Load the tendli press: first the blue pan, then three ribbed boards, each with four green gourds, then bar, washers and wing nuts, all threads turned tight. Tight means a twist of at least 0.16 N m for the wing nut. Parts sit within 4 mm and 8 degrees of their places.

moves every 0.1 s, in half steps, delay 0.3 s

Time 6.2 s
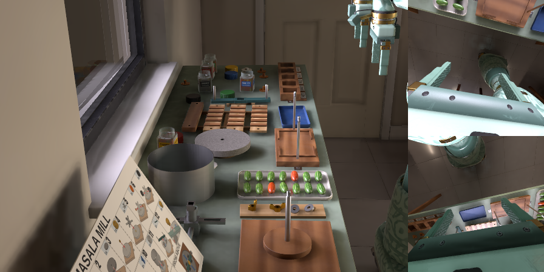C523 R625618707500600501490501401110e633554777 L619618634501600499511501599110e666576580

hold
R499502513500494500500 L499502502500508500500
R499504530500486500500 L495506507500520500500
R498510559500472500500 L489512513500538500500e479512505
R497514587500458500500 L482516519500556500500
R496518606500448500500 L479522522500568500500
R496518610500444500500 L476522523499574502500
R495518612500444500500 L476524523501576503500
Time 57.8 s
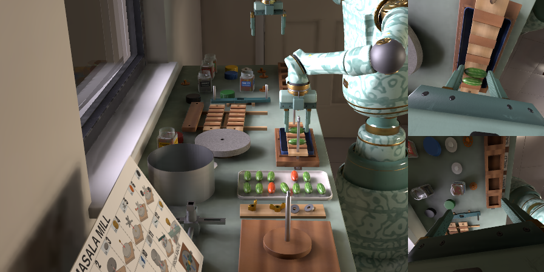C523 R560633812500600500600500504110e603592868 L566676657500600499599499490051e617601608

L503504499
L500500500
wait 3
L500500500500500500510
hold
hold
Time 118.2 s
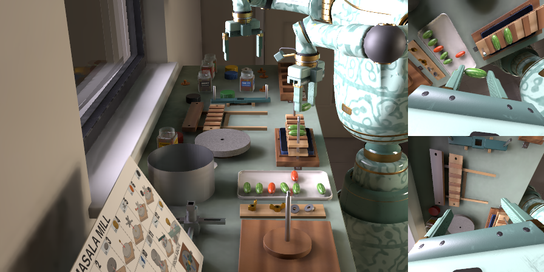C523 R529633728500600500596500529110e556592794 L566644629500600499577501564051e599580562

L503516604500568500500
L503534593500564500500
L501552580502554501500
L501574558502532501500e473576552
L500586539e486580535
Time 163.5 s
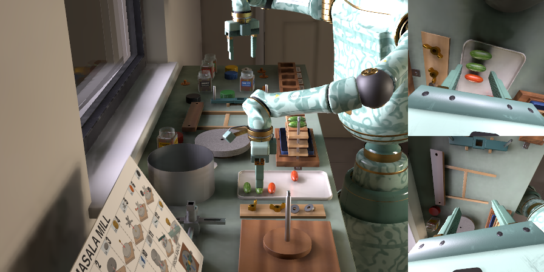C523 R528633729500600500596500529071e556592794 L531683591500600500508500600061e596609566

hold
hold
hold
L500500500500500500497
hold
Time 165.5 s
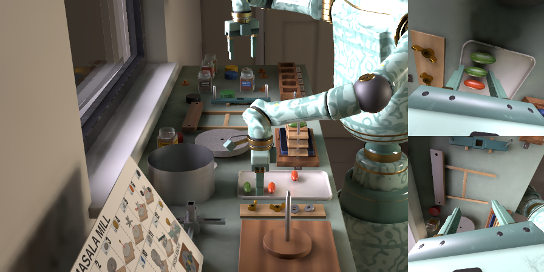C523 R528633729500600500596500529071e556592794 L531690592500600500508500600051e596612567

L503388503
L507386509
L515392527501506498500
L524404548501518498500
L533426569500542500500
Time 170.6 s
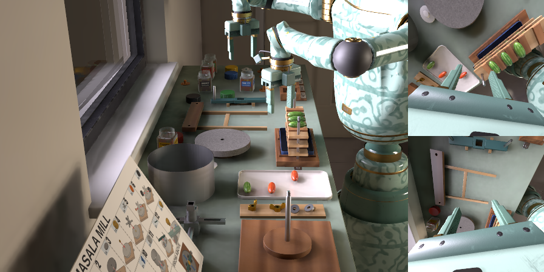C523 R528633729500600500596500529071e556592794 L549650637501600501583499556061e586592574

L444498407499440502500
L444502406500440500500
L447512411500436500500
L450528419499436502500
L463558441499458502500
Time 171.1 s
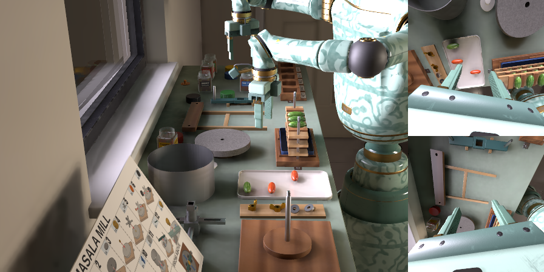C523 R528633729500600500596500529071e556591794 L534649612500600501541499591061e592590567

L478586463
L491602486
L496602499499500502500
L500582504
L501556503
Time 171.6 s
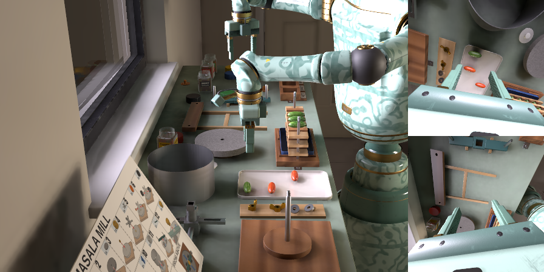C523 R528633729500600500596500529071e556591794 L524661594500600501500499600061e591596568

L501528503
hold
hold
hold
hold
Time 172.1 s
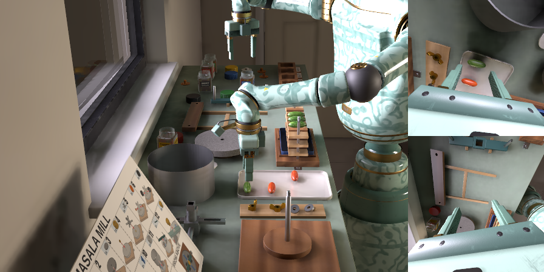C523 R528633729500600500596500529071e556591794 L523679593500600501500499600061e591606571

hold
L499514502498504499500
L499530502498506499500
L499542502500506500500
L498540499500504500500
L500534500
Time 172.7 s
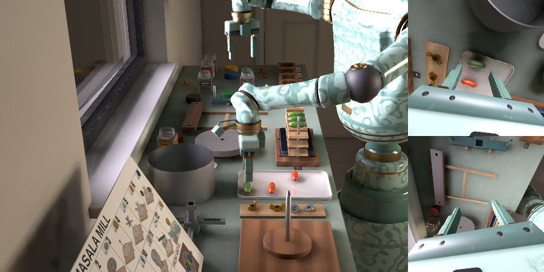C523 R528633729500600500596500529071e556591794 L523680593500600500501500600061e590607571

L500522500
L502512501
hold
hold
hold
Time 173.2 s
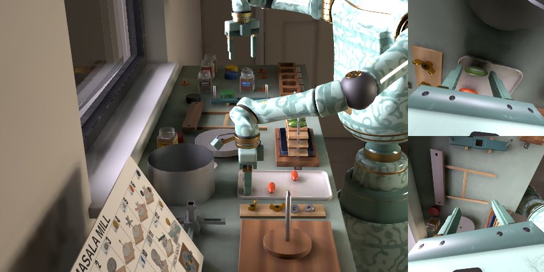C523 R528633729500600500596500529071e556591794 L523689593500600500504500600061e589612574

L500498500500500500497
hold
L500498500500500500497
hold
L502498501500500500497
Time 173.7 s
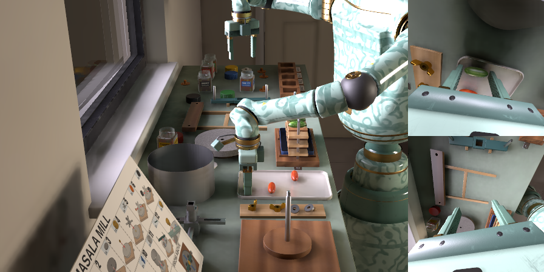C523 R528633729500600500596500529071e556591794 L523690594500600500504500600058e589612574

hold
L500500500500500500497
L500500500
hold
hold
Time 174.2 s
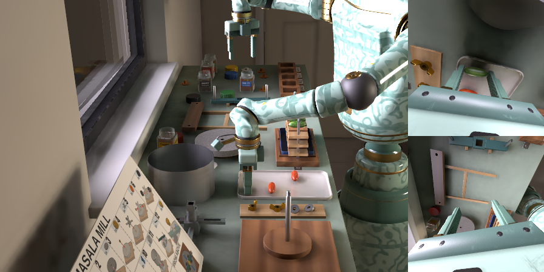C523 R528633729500600500596500529071e556591794 L523690594500600500504500600053e589612574

L502500501500500500497
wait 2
L500482500
L500460500
L500430500
L503408499
L502394501
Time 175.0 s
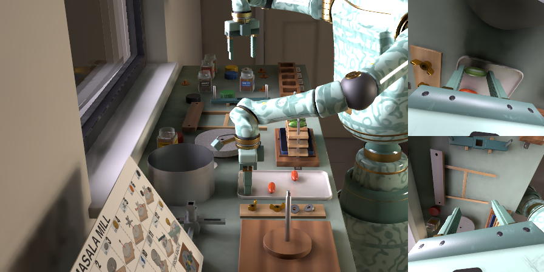C523 R528633729500600500596500529071e556592794 L523689594500600500504500600051e589612574

L505392504500502500500
L513400522500510500500e505440487
L525414542500520500500
L539444566501536498500
L548472587501550498500
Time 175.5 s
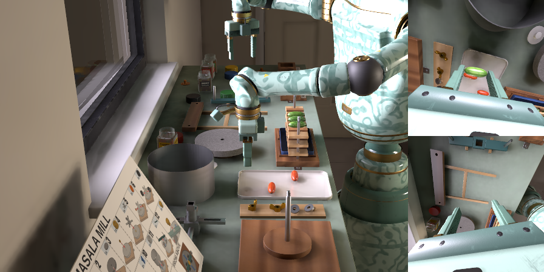C523 R528633729500600500596500529071e556591794 L523666594500600500505500600051e591600569

L553490596499556497500
L552496597500556500500
L552500597500554500500
L553500596501554498500
L553500596501554498500
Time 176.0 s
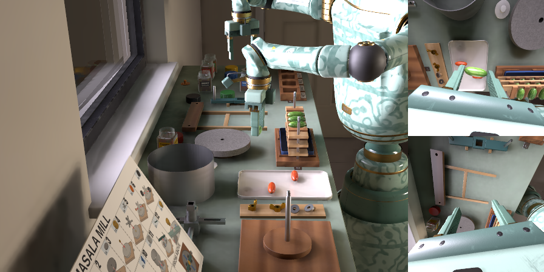C523 R528633729500600500596500529071e556592794 L533653611500600500537500593051e591592568

L553500596501552498500
L553500596500552500500
L553500596500554500500
L551500595501554498500
L551500595501552498500
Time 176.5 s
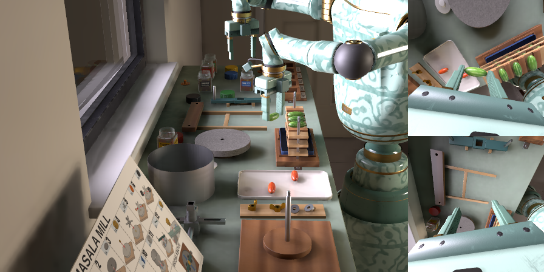C523 R528633729500600500596500529071e556592794 L546653637500600500577500564051e585593576

L551498595500552500500
L552500593502552501500e469516574
L551508590503552499500e474524573
L544518581501546498500e480528569
L527528551500528500500e490530548
